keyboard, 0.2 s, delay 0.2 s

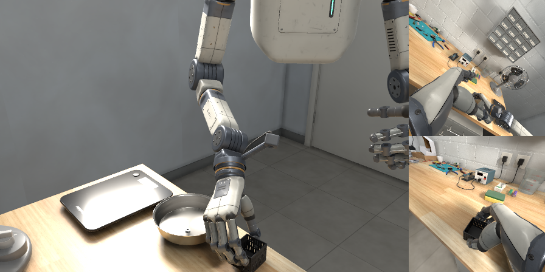R 79 475 557, 37 85 -37, -53 -14 -84, 48, tips 16 14 125, 21 78 125, 4 75 126, -12 72 122, -27 73 109. L 279 235 574, -92 22 33, 33 -5 94, 96, tips 15 12 123, 21 -106 124, 4 -106 125, -13 -107 122, -28 -104 102. Camera 506, 0 40 92, 100 1 0

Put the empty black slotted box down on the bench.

R> z15 thumb 0 -7 0 index 0 7 0 middle 0 9 0 ring 0 8 0 little 0 9 0
